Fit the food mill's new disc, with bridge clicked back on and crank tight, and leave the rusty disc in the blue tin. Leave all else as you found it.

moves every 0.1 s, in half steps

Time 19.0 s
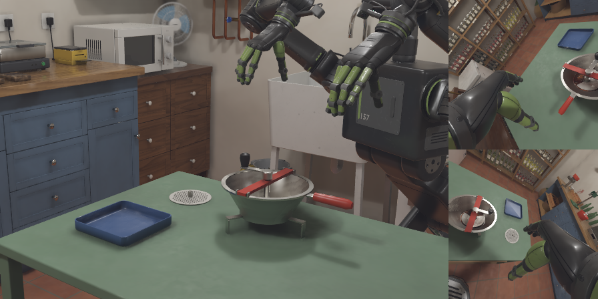C516 R529556618500600500414499448096t515488623i521606624m504606625r487607622l472604602e528522704 L566553521500600500585500552096t515512623i521394624m504394625r487393622l472396602e647549525

R502498502 L502498502
B504498506
L500496504 B514494520
R496500502 B527490538
B537486552
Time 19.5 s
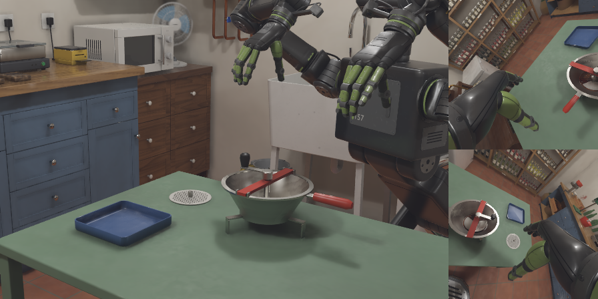C516 R525555609499600499419499442096t515488623i521606624m504606625r487607622l472604602e519522697 L570552516499600500581500559096t515512623i521394624m504394625r487393622l472396602e648549525

B541484558
L494502498 B538485554
B530489543
B517494525
hold
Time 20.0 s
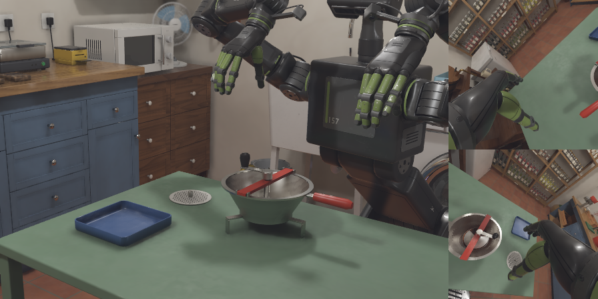C516 R515557589500600500429500430096t515488623i521606624m504606625r487607622l472604602e495522673 L573554503500600501571499571096t515512623i521394624m504394625r487393622l472396602e653549527

hold
hold
hold
hold
hold
